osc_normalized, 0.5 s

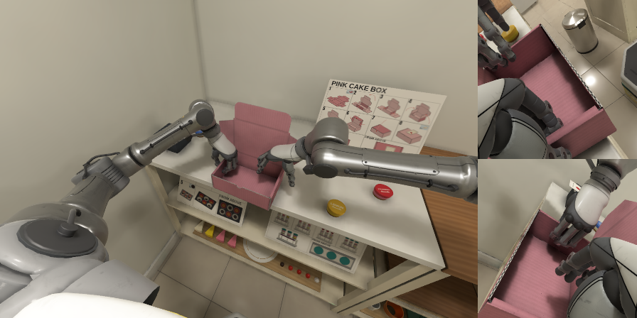R 559 97 962, 1 0 -100, 20 98 0, 101, tips 9 -7 134, 25 110 136, 7 110 136, -11 111 132. L 564 309 907, 0 17 -98, 1 98 17, 4, tips 17 -43 133, 24 -63 133, 7 -64 133, -11 -64 130. Base. Head 25 43. Camera 130 37 1437, 66 30 -69, 42 -91 0

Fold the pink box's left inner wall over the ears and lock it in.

[0.346, -0.535, 0.090, -0.016, -0.179, 0.190, -0.70, 0.008, 0.031, -0.002, -0.003, -0.032, 0.000, -0.001, -0.038, -0.004, 0.000, -0.038, 0.000, 0.288, -0.062, 0.003, 0.000, 0.005, 0.046, 0.99, 0.000, 0.000, 0.000, 0.000, 0.000, 0.000, 0.000, 0.000, 0.000, 0.000, 0.000, 0.000, 0.000, 0.000, 0.000, 0.000, 0.000]
